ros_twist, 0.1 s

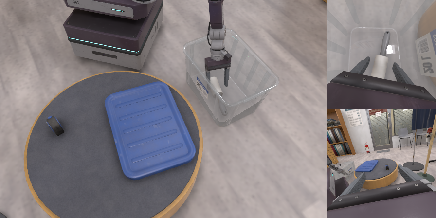R 324 -367 451, 63 75 -18, 77 -63 7, 110. L 235 604 73, 39 21 -90, 48 -88 0, 79. Camera 1080 584 1126, -51 -16 -84, -28 96 -1

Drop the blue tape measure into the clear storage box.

right_twist: {linear: {x: 0.000, y: 0.000, z: 0.000}, angular: {x: 0.00, y: 0.00, z: 0.00}}
right_gripper: {position: 0.110}
left_twist: {linear: {x: -0.003, y: 0.013, z: 0.180}, angular: {x: 0.02, y: -0.04, z: 0.00}}
left_gripper: {position: 0.079}
